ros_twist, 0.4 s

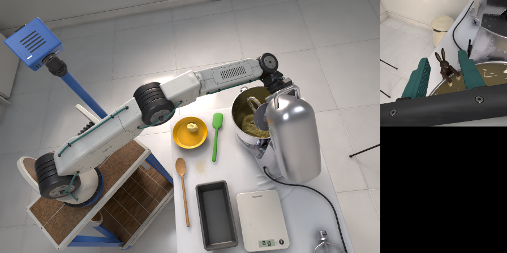R 755 680 226, 86 -25 -45, -19 -97 17, 42. Camera 828 171 1120, -37 24 -90, 76 64 -14

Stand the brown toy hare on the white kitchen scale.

twist: {linear: {x: 0.000, y: 0.000, z: 0.000}, angular: {x: 0.00, y: 0.00, z: 0.00}}
gripper: {position: 0.010}
